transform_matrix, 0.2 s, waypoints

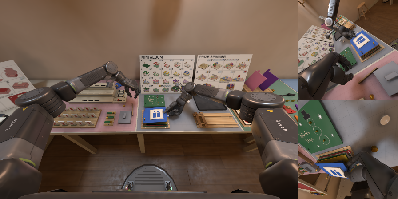R 452 -105 61, -50 85 -13, -1 -16 -99, 0, tips 15 39 125, 24 54 126, 6 54 125, -10 43 56, -22 41 51. L 550 110 116, 0 -1 -100, -1 100 -1, 13, tips 15 -33 125, 24 -61 126, 6 -61 125, -10 -40 66, -21 -40 59. Base. Head 0 47. Camera 85 0 605, 66 0 -75, 0 -100 0
right matrix: 0.864 -0.014 -0.504 0.452 0.496 -0.161 0.854 -0.105 -0.093 -0.987 -0.132 0.061; gripper: 0.000; thumb: 0.015 0.039 0.125; index: 0.024 0.054 0.126; middle: 0.006 0.054 0.125; ring: -0.010 0.043 0.056; little: -0.022 0.041 0.051
left matrix: -1.000 -0.006 0.001 0.550 -0.006 1.000 -0.006 0.110 -0.001 -0.006 -1.000 0.116; gripper: 0.013; thumb: 0.015 -0.033 0.125; index: 0.024 -0.061 0.126; middle: 0.006 -0.061 0.125; ring: -0.010 -0.040 0.066; little: -0.021 -0.040 0.059
base: 0.000 0.000 0.000
head: 0.002 0.820

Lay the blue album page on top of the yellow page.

right matrix: 0.864 -0.014 -0.504 0.452 0.495 -0.160 0.854 -0.105 -0.093 -0.987 -0.131 0.061; gripper: 0.003; thumb: 0.015 0.037 0.125; index: 0.023 0.056 0.125; middle: 0.006 0.057 0.125; little: -0.021 0.041 0.052
left index: 0.024 -0.061 0.125; middle: 0.006 -0.061 0.126; little: -0.022 -0.040 0.059
